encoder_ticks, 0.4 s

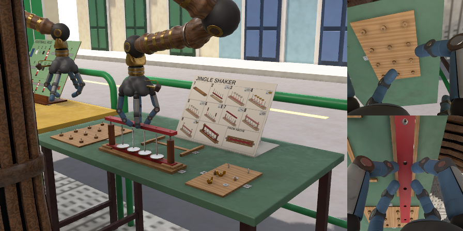R joints 43 59 -123 118 47 -80 -46, 420 -66 137, 0 0 -100, -70 71 0, 39, tips 0 -30 177, 29 1 177, 1 29 177, -29 -1 176. L joints 85 78 -128 123 57 -67 -6, 424 413 181, 0 0 -100, -57 82 0, 55, tips 0 38 168, 146 0 157, 0 -37 168, -146 0 157. Torso joints 616. Base. Camera -557 -1135 520, 72 65 -24, 67 -74 -2
2538,2721,651,3396,2583,1134,1525,39,0,-30,177,29,1,177,1,29,177,-29,-1,176,3018,2934,594,3448,2694,1285,1975,55,0,38,168,146,0,157,0,-37,168,-146,0,157,616,0,0,2048

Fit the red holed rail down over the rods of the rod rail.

2538,2720,648,3395,2581,1136,1525,24,1,-22,173,20,-8,173,-6,22,174,-22,4,173,3018,2934,594,3448,2694,1285,1975,56,0,38,168,147,0,157,0,-37,168,-146,0,157,616,0,0,2048
